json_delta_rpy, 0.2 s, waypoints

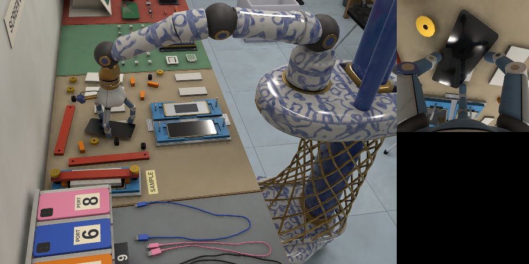R 688 -7 22, 0 0 -100, -33 -95 0, 90, tips 0 -53 147, 46 26 147, -46 26 147. Base. Camera 670 1032 892, -19 -73 -66, -98 19 7

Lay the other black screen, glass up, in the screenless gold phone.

{"arm": {"position": {"x": 0.0, "y": -0.1, "z": -0.1}, "rotation": {"roll": 0.4, "pitch": -0.1, "yaw": 0.3}, "grip": 0.56, "thumb": {"thumb_x": 0.0, "thumb_y": 9.0, "thumb_z": 0.0}, "index": {"index_x": -7.0, "index_y": -4.0, "index_z": 0.0}, "middle": {"middle_x": 7.0, "middle_y": -4.0, "middle_z": 0.0}}, "base": {"forward": -0.4, "left": 0.8, "turn_left": 0.0}}
